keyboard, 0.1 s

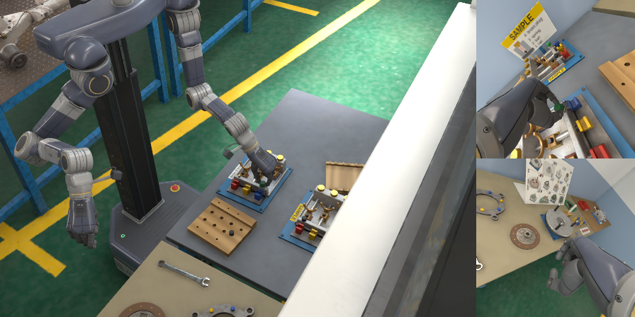R -425 1136 807, 0 100 0, 9 0 -100, 10, tips 18 29 106, 18 65 108, 6 43 74, -10 40 66, -21 39 59. L 67 1288 1155, 0 100 0, -86 0 52, 5, tips 15 -34 124, 15 -62 125, 7 -45 63, -10 -42 56, -22 -42 51. Base. Camera 1358, -1 71 70, 100 2 0

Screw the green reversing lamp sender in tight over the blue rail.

L> e2 x5
